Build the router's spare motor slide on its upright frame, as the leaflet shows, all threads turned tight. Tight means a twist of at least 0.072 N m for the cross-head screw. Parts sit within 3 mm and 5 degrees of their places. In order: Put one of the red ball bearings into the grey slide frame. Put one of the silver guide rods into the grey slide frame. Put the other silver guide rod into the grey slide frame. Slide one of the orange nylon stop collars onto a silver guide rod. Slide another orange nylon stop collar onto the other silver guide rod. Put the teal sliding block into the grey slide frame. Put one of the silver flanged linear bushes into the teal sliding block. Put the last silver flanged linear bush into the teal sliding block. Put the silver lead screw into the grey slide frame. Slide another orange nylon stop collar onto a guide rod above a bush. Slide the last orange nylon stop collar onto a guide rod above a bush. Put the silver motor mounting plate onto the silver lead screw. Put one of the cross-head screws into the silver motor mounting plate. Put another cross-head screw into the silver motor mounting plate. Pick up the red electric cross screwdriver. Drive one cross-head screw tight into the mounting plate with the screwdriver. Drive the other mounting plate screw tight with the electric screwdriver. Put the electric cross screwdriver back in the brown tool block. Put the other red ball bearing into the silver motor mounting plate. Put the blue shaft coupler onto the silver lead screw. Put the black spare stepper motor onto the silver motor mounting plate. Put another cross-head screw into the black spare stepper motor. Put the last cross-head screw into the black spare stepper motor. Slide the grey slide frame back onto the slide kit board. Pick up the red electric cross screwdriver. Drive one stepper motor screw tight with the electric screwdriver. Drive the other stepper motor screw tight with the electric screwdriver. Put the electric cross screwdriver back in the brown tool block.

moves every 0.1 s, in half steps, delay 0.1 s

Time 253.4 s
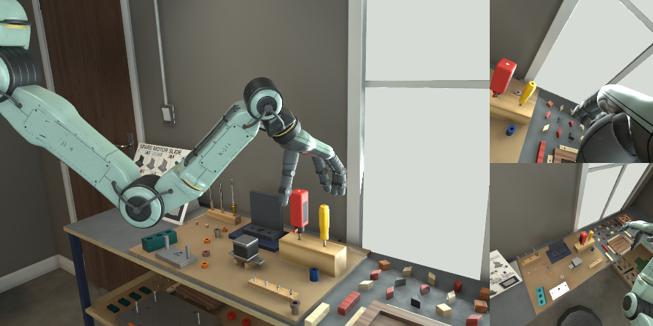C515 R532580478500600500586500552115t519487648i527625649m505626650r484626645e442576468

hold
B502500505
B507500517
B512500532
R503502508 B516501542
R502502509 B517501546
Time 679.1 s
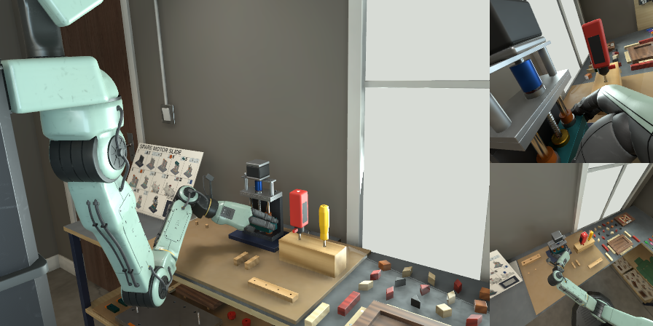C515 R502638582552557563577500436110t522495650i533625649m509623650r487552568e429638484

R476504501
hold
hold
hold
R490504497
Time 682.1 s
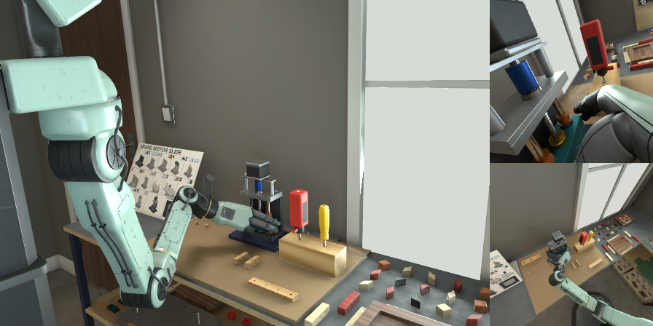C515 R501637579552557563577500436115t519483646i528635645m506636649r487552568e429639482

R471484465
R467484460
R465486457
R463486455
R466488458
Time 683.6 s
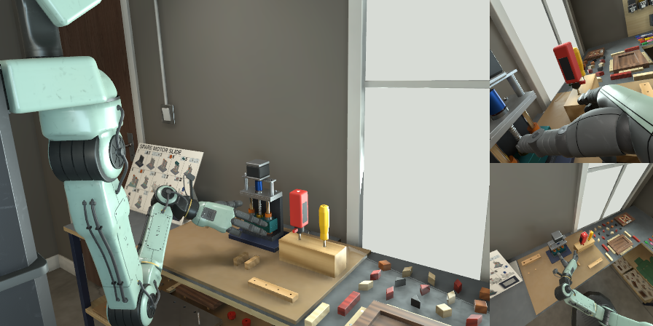C515 R489632564552557563577500436094t590545635i532658631m505658642r485553615e424642470

Rt476558466
Rt478525486i501505494m500509492
Rt488509496i501505494m500506494r500511490
Rm500504496
R501498502502496499500t498501500
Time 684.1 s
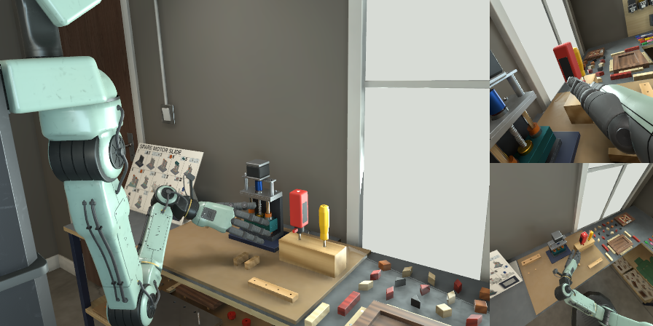C515 R489632564552557563577500436035t571623589i535672616m505683623r478673617e424642470

R504496502506492498500t500500499
R508494501514484499500t500500499
R513492500519478498500t498501499
R513492500520474500500
R514490502523474500500
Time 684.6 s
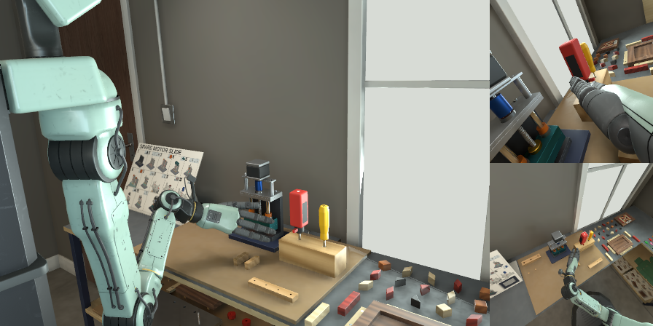C515 R491630566541548578587507450034t569624589i535672615m505683622r478673617e424644460

R514488502524474502500
R512488503525472503500
R515488504525474503500
R515490504525474506500
R515490504523474507500
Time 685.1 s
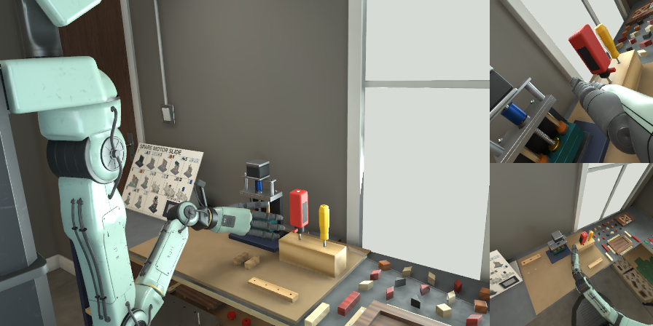C515 R494627568519532593595517474034t568624589i535672615m505683622r478673617e423645451

R515488504522476509500
R515488504523476510500
R515490506520478510500
R515490506518478511500
R515490506518478514500
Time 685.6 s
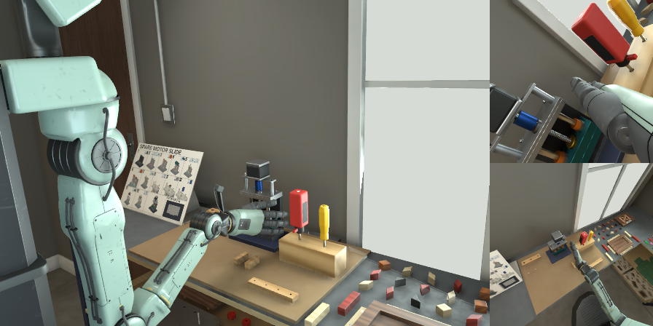C515 R497623570492511599595530505034t568624589i535672615m505683622r478673617e422645449

R516490505518480514500
R516488508516478515500
R516490508515478516500
R516488508516478518500
R513490508513480518500
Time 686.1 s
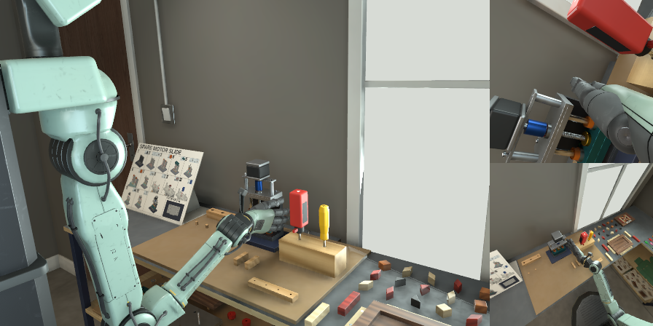C515 R500619572470492595586542530034t568624589i535672615m505683622r478673617e429644454

R509492506508486511500
R505496504504494505500
R501498502501498502500
R500500503501498502500
R500500503
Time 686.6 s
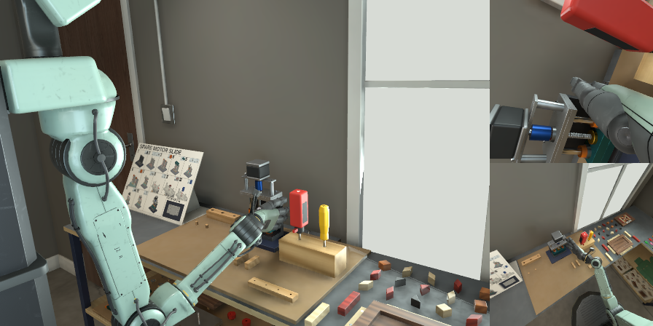C515 R501618572465486593581546537034t568624589i535672615m505683622r477674616e432644456

hold
R504500505
R518502507r499500500
R528506514
R531510527
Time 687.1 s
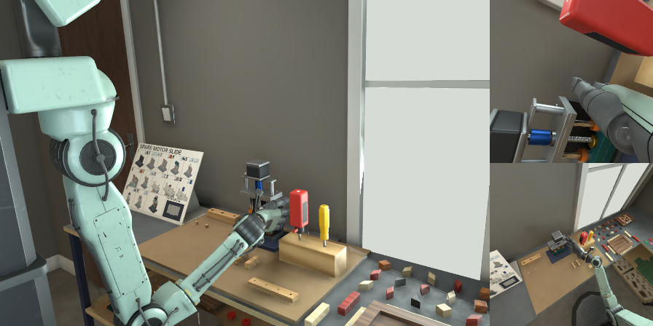C515 R504618573465486593581546537034t568624589i535672615m505683622r477674616e433644457

R528512534r501500500
R523510537
R521512537
R519514535
R519512535
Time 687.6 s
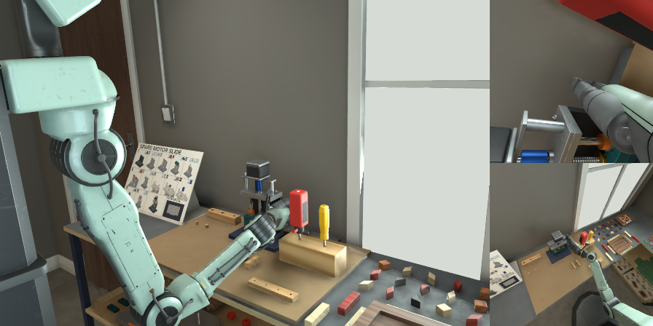C515 R511621583464485592580546539034t568624589i535672615m505683622r478674616e441642464

R517512532
R515512526
R514512525
R513512528
R513510528
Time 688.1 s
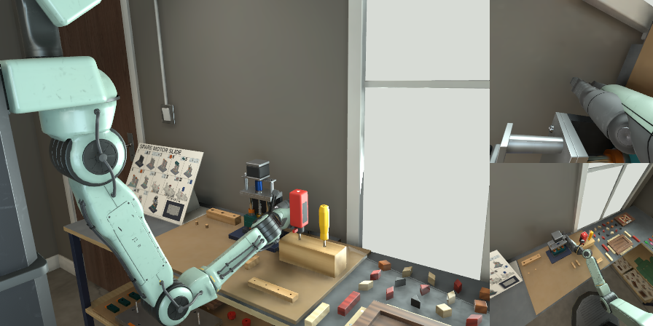C515 R516625592464485592580546538034t568624589i535672615m505683622r478674616e447639471

R511508522
R507506510
hold
R500498500
hold
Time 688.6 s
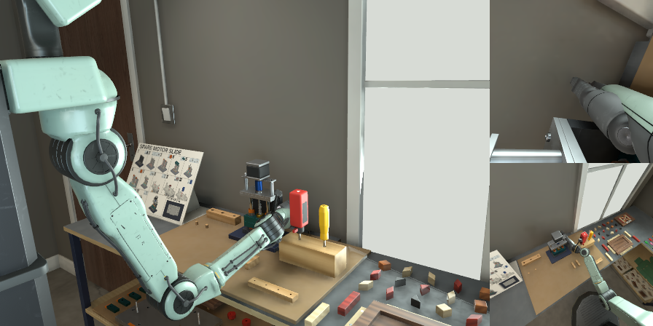C515 R517626595464486592580546538034t568624589i535672615m505683622r478674616e449638473

R500500500i498497505m500490510r502490510
Ri497497505r503490510
Ri496494507m499489510r503490509
Ri497491509m499489509r502489509
Ri498490509m499488509r501489508
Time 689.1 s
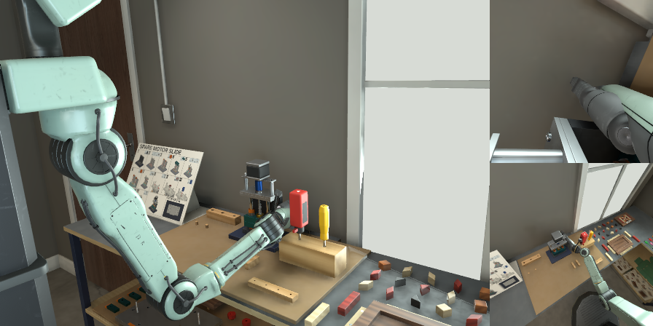C515 R517626595464486592580546538022t568624589i531663626m505669636r481660629e448638473

Ri499490509m500488508r501489508
Ri499489508m500488508r501488507
Ri499489507m500487507r501488507
Ri499488507m500487506r501488506
Ri499488506m500487506r501487505
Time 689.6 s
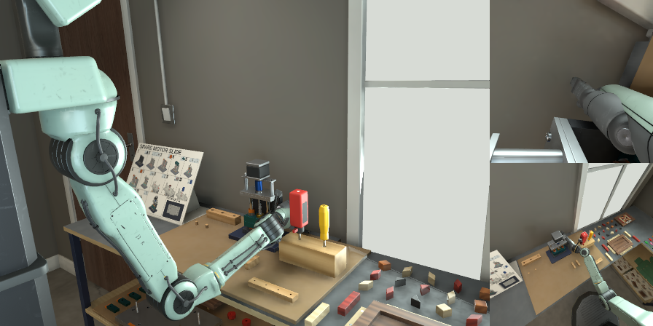C515 R517626595464486592580546538004t568624589i529646639m504650648r482642641e448638473

Ri499488506m500488504r501488505
Ri499488505m500491503r500490503
Ri499487504m500494501r500493502
R497500500i500488504m500495500
R493500500i500490503m500496500r500496500
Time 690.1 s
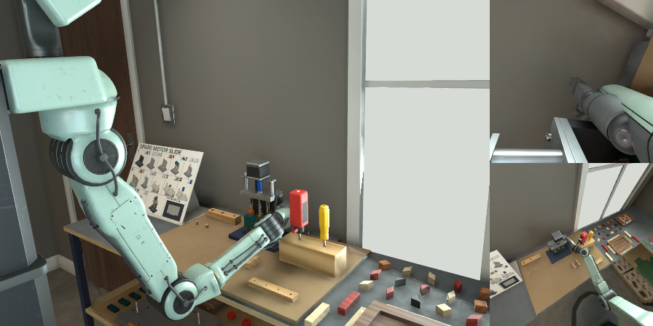C515 R517626595464486592580546538000t568624589i527623648m505633653r483625647e448638473

R490500500i500492501m500496500
R489500498i500497500m500495500r500497500
R487500500i500497500r500496500
R483500501m500496500r500496500
R480500500m500496500
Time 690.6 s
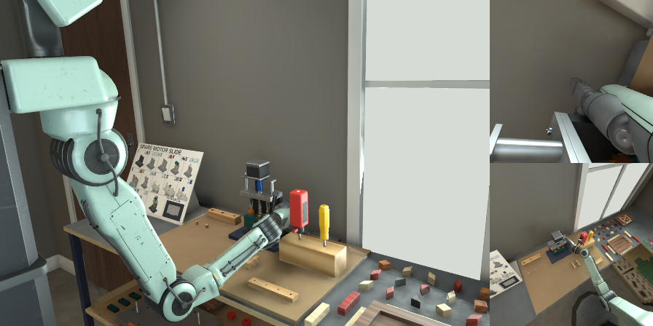C515 R515626595464486592581544539000t568624589i527615650m505626653r484622646e447639472

R478500501m500496499r500498500
R476500501m500496499
R477500503m500496499
Rm500496499
Rm500496499
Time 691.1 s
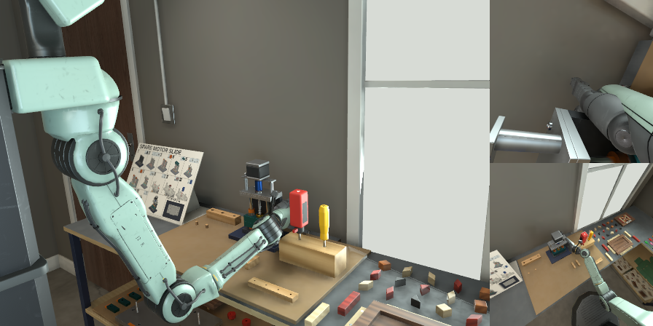C515 R514626594462486591581542540000t568624589i527614650m505619651r485624644e447639471

Rm500496499
R478500504m500496499r499497501
R475500504497508512500
R472500503495510516500
R470500503495512519500r499495502
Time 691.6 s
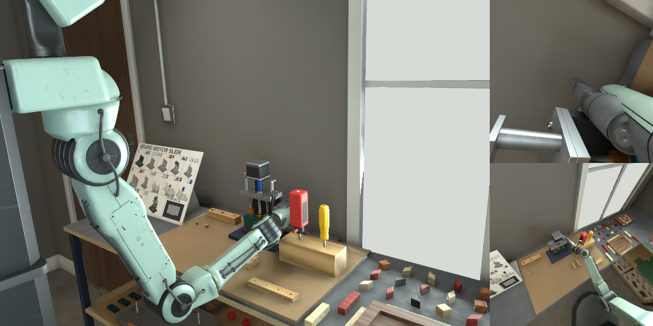C515 R514626594463486592581543540000t568624589i527614650m505614650r486628643e446639471

R467500503495512519500
R461502505495512519500r499496502
R456504505r498495502
hold
R464506509494508512500
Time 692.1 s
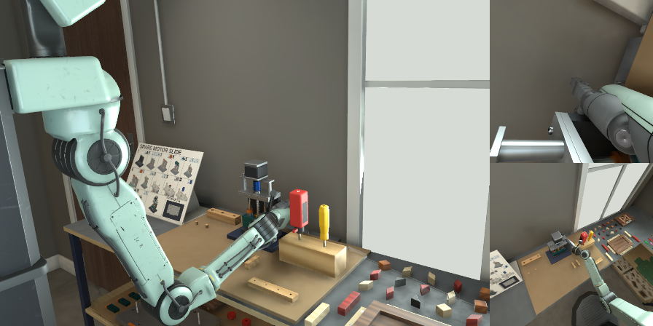C515 R513625593466485593580548537000t568624589i527614650m505614650r488631641e445639470

hold
Rr498495502
R464506509
R457506510
R449506509
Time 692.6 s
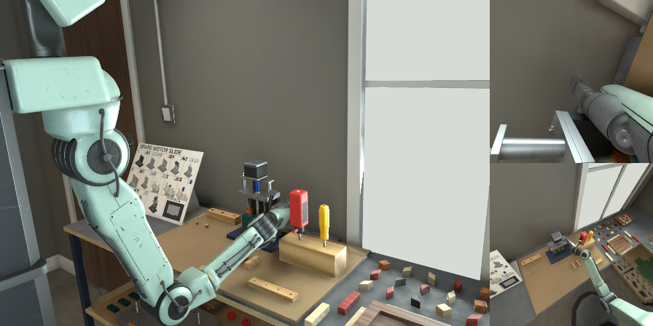C515 R513625593466485593580548537000t568624589i527614650m505614650r489634639e445640470

R443506508
R444506510r498496502
R446506511
R447506510
R446506511
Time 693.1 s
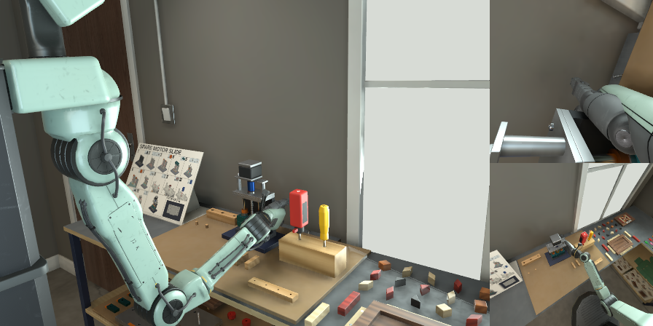C515 R507625593466486593580547536000t568624589i527614650m505614650r490638637e441641468

R446506511
R444506512r498495503
R448506512
hold
R464504512499508516500
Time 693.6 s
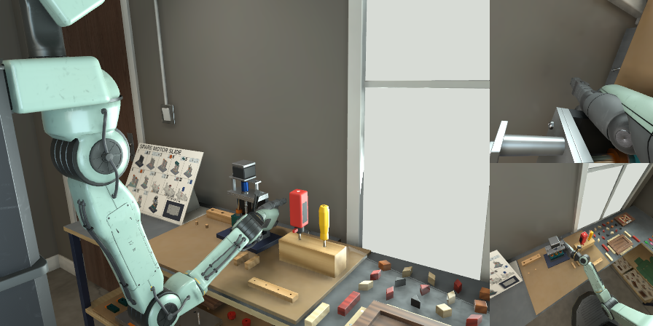C515 R502626592466487593580547536000t568624589i527614650m505614650r491640636e438642466

hold
Rr498496502
Rm500487500
Rm499489500r498495503
Rm498493502
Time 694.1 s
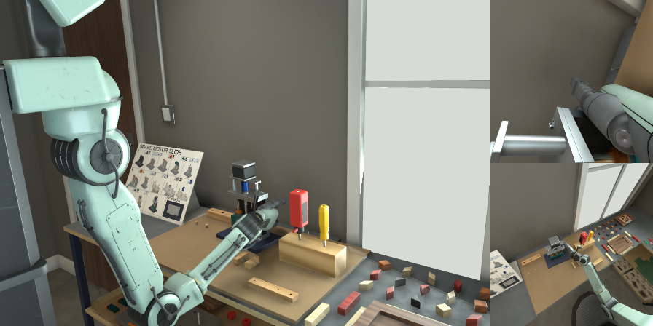C515 R502625592466487593580548536000t568624589i527614650m505607650r492643634e438642466

Rm499487498
Rm500487498r498496503
Rm501487498
Rm501488497
Rm501488496
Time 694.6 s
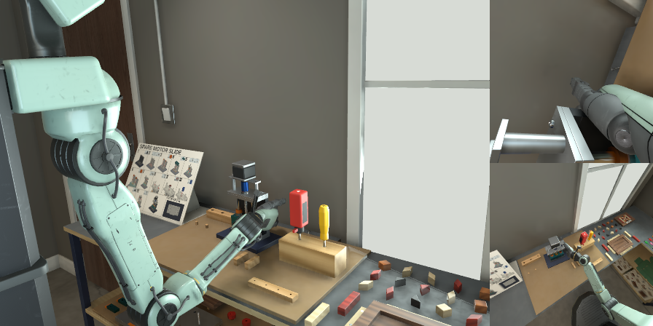C515 R502625592466487593580548536000t568624589i527614650m504589649r494646632e438642466

Rm501488496
Rm500489495r498496503
Rm500489495
Rm500489494
Rm500491495
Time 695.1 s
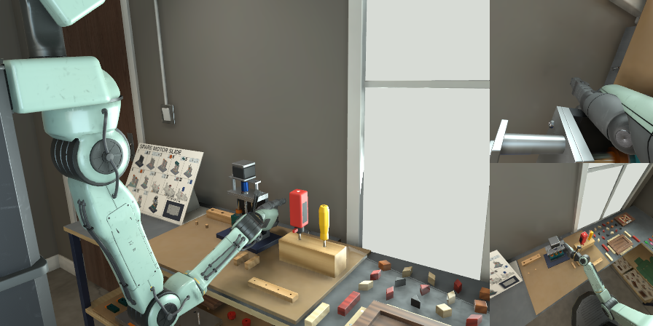C515 R502626593466487593580548536000t568624589i527614650m505573642r495646632e438642466

Rm500495498
R461504512m500497499r498497502
R456504511
R451504512r498497502
R450504513
R452504514m500498499
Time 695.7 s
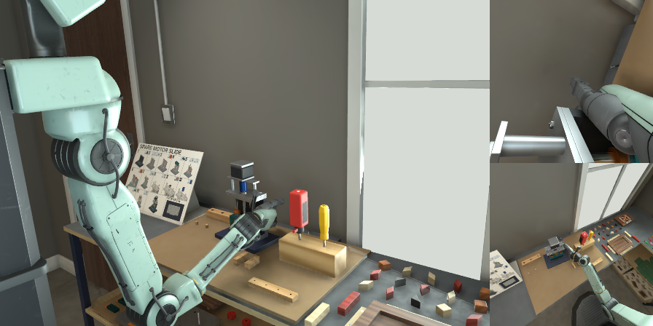C515 R500626592466487593580548536000t568624589i527614650m505570640r495647631e436642465

R457504513r499498502
hold
hold
R463506511501504514500r498497502
R460506507500498513500m500498500
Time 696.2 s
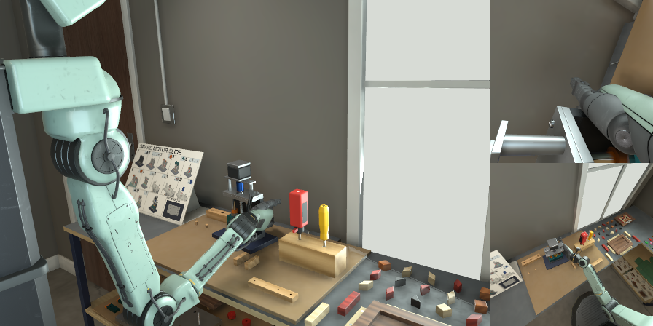C515 R498626592466487593580548536000t568624589i527614650m505572640r496648631e436642465

R459506506498494514500
R458504507499496516500r499498502
R455504507499500516500
R452504509499502516500
R450504510499502516500m500495498
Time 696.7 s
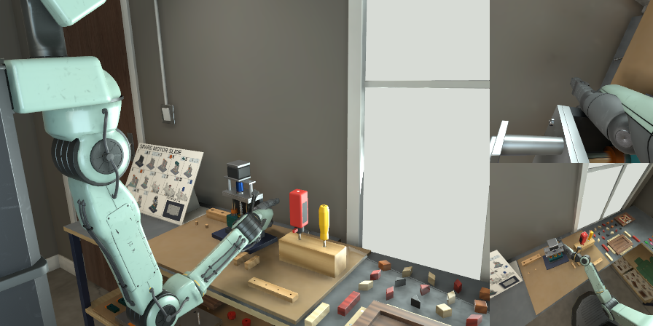C515 R495626591457488589576548543000t568624589i527614650m505577643r496650630e437642465

R450506510499502516500
R451506512r499498502
R452506514499502516500
R456504511r499497502
Rm500496499
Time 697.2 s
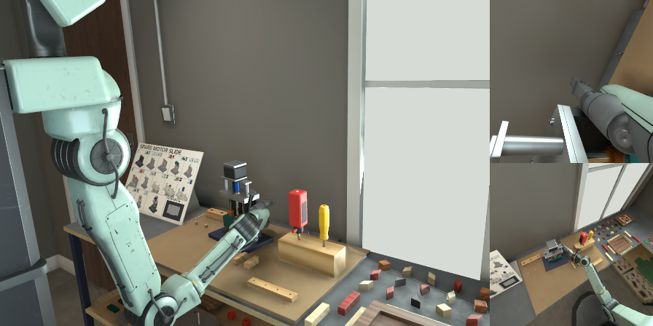C515 R492626591455488588575548545000t568624589i527614650m506579643r496652628e436642464

hold
Rr500498502
hold
hold
R456504518m500497499
